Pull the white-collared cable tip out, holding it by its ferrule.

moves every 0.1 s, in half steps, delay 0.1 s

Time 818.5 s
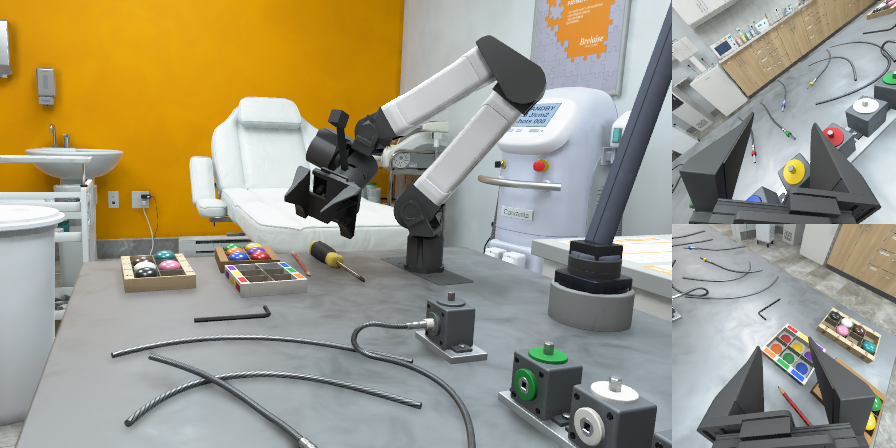C509 R492530460456549425411463528061 L554531317402518509519564574075

R539496427540442512500
R538496429539444514493
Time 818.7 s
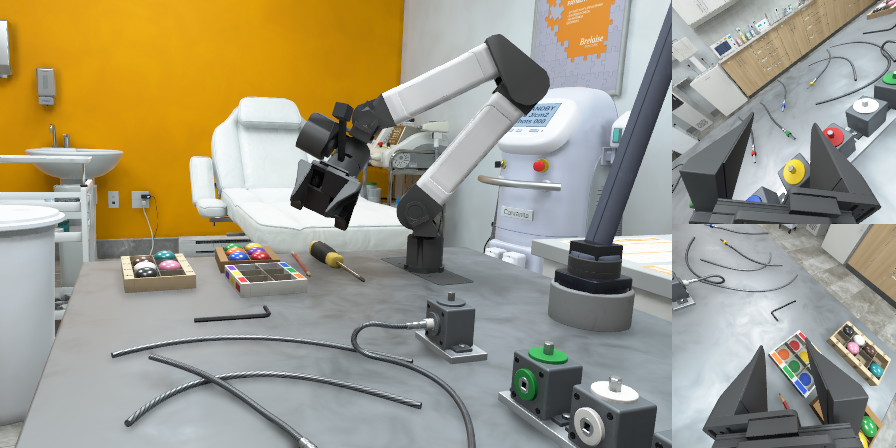C509 R495529453469557424409458506053 L554531317402518509519564574075

R541500429538442516500
R544502431535442516493
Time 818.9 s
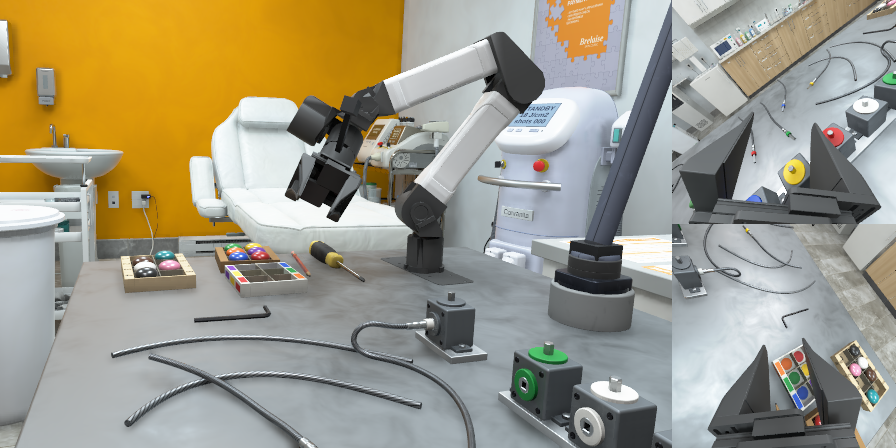C509 R499529446479565427413453483046 L554531317402518509519564574075

R547506430534442518500
R547506430534442521494
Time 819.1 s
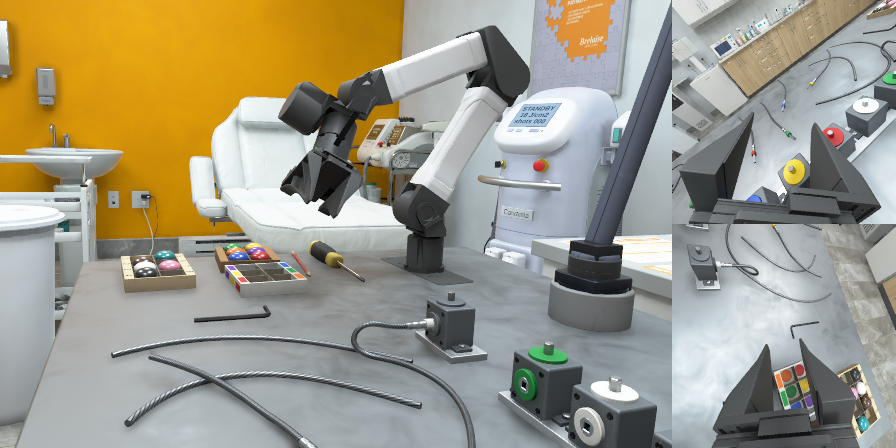C509 R502529438488572431422450462039 L554531317402518509519564574075

R545508429534442521500
R546510432532440521500
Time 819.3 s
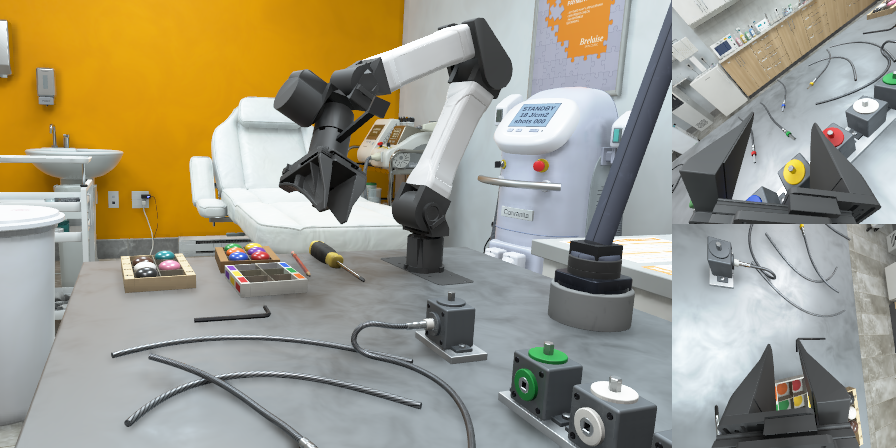C509 R506529431494578438435450443033 L554531317402518509519564574075

R546510432529440524500
R545508434527440528500
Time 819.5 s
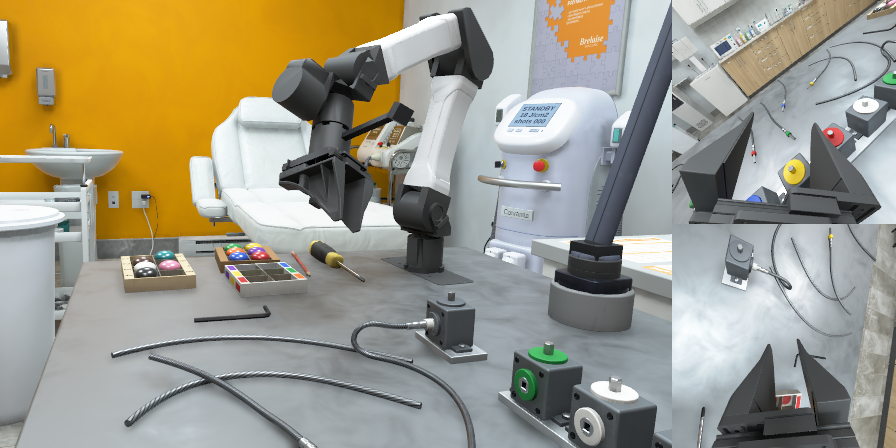C509 R510531424500583445451452427033 L554531317402518509519564574075

R542510430523438530500
R538512429523438530500
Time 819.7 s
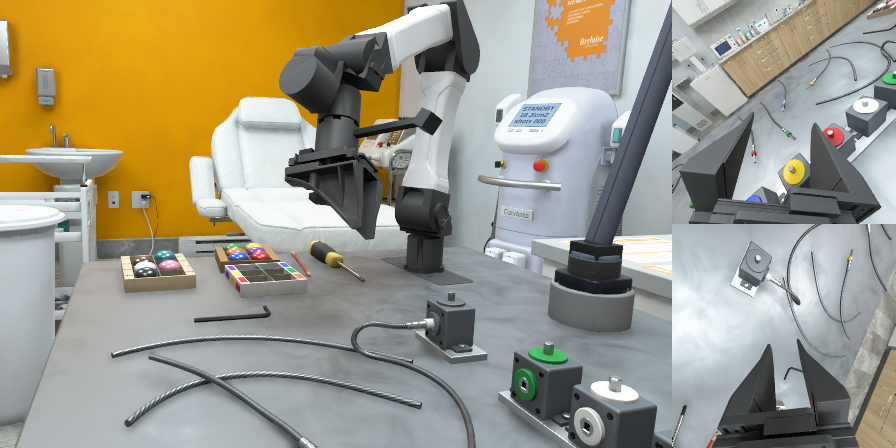C509 R514531416501588452471454416033 L554531317402518509519564574075

R535516434522442529500
R529520442518448527500
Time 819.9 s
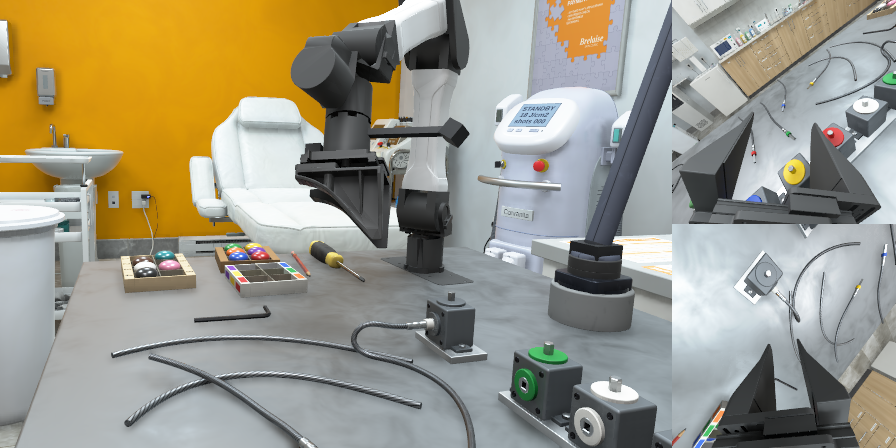C509 R517532408501591458493458410033 L554531317402518509519564574075

R525524456516456523500
R517526468512464518500
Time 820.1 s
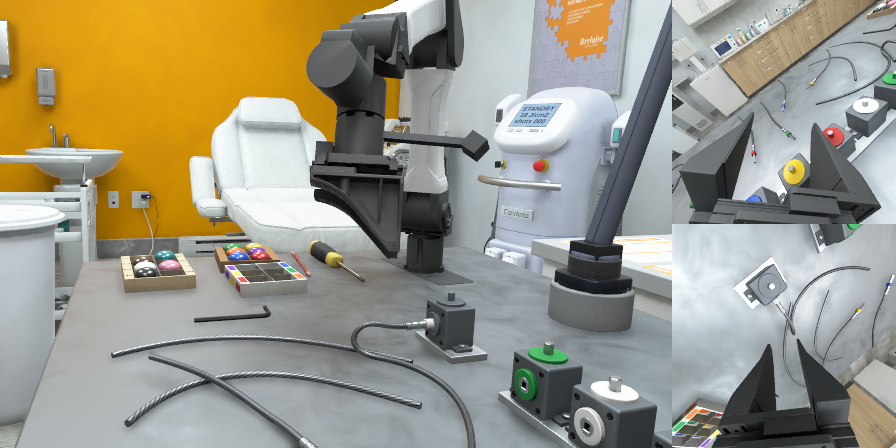C509 R520534402499592461511462408033 L554531317402518509519564574075

R511526481510472514500
R508526488511478509500
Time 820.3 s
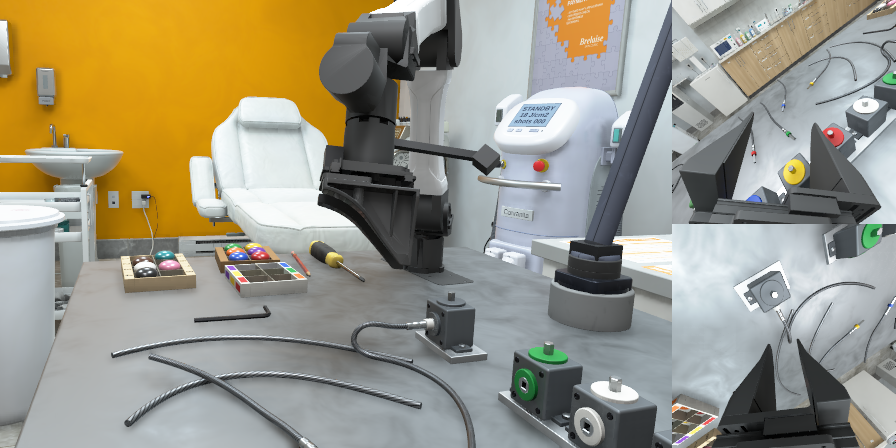C509 R521536399497593463522465409033 L554531317402518509519564574075

R505522496508486506500
R505516503
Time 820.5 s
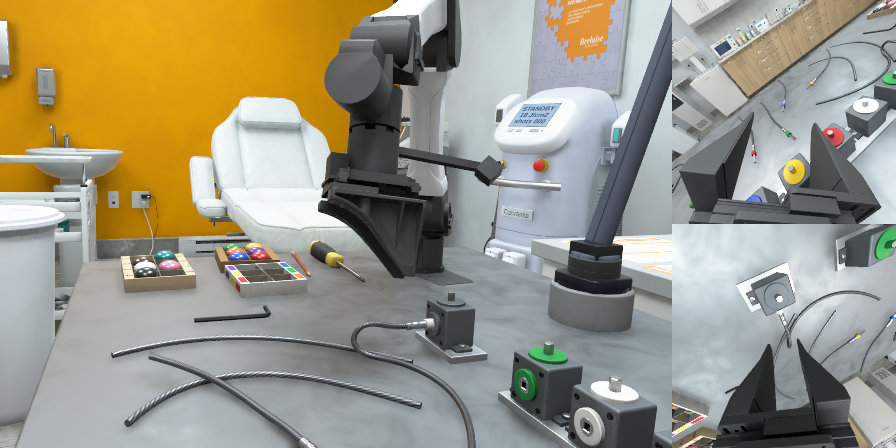C509 R521538397497593464528467410033 L554531317402518509519564574075

R504510508506494502500
hold
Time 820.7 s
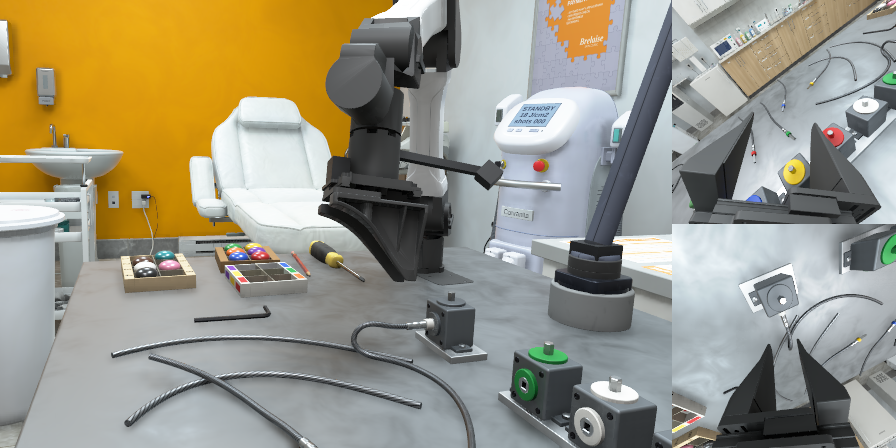C509 R521538396496593464529466410033 L554531317402518509519564574075

hold
hold
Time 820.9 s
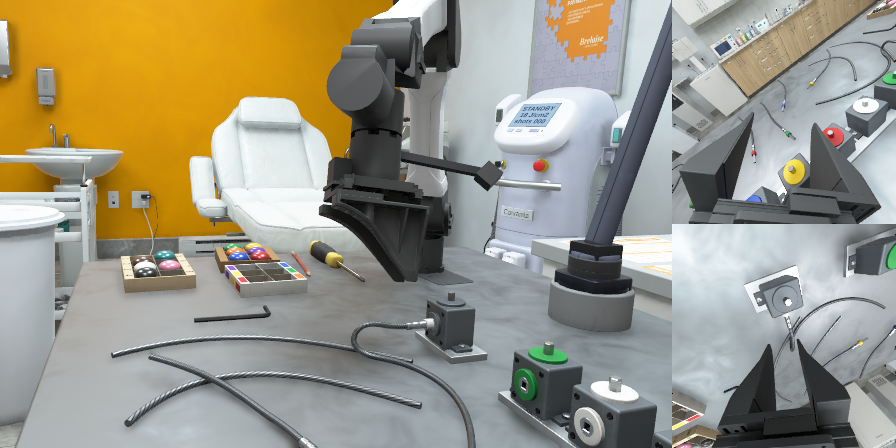C509 R522539397497594465529467410033 L554531317402518509519564574075

R502510504
R508524498502490501500
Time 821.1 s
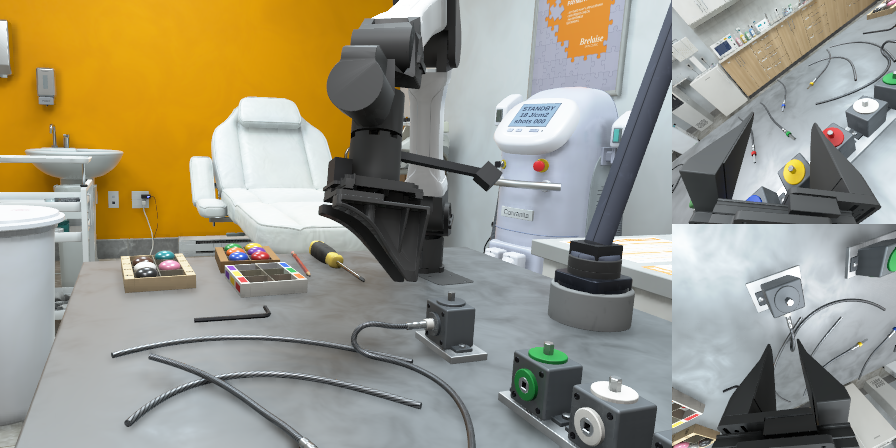C509 R522539397497594465529468410033 L554531317402518509519564574075

R513540492500488500500
R518554488497488498500
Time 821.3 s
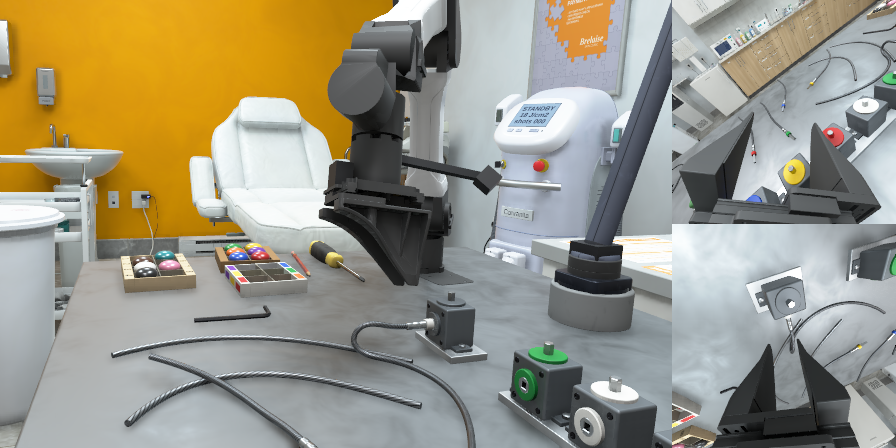C509 R522541396497593464532467411033 L554531317402518509519564574075

R518558488497490498500
R515552488498492499500
